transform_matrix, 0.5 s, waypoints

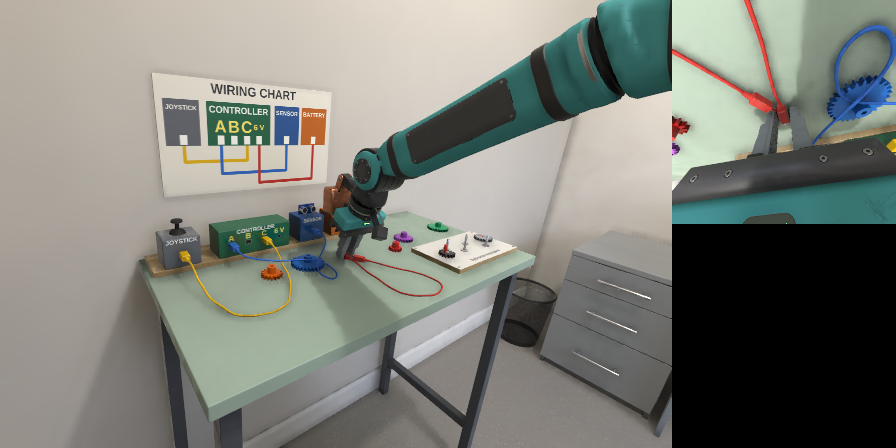R 747 98 16, 37 5 -93, -13 99 0, 18. Camera 130 471 328, 83 -46 -32, -46 -88 7
matrix: -0.919 -0.131 0.372 0.747 -0.123 0.991 0.048 0.098 -0.375 -0.002 -0.927 0.016; gripper: 0.018

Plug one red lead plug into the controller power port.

matrix: -0.919 -0.131 0.372 0.745 -0.122 0.991 0.048 0.098 -0.375 -0.002 -0.927 0.016; gripper: 0.000
